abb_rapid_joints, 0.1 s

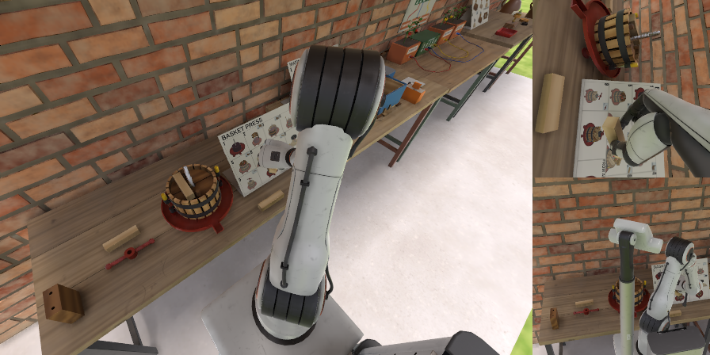R joints 52 18 134 93 48 144, 497 -327 163, 45 -51 -73, 75 66 0, 11, tips 22 44 176, 23 89 178, 9 64 89, -14 61 79, -31 60 72. Torso joints 581. Base. Camera 1 108 862, 50 -39 -77, -62 -79 0
MoveAbsJ [52.0,18.5,133.7,93.1,48.0,143.7], vmax, fine, tool0;
g_MoveTo 10.9;
Set_thumb [22.0,44.3,176.3];
Set_index [23.5,89.0,177.6];
Set_middle [9.4,64.1,89.4];
Set_ring [-14.4,60.6,79.1];
Set_little [-31.3,59.6,72.3];
Set_torso [581.1];
Set_base [0.0,0.0,0.0];

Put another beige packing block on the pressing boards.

MoveAbsJ [51.3,15.0,133.1,78.5,52.6,150.3], vmax, fine, tool0;
g_MoveTo 0.0;
Set_thumb [25.6,73.8,166.2];
Set_index [26.8,62.8,167.5];
Set_middle [9.4,64.1,89.3];
Set_ring [-14.8,60.5,79.0];
Set_little [-30.7,59.5,72.4];
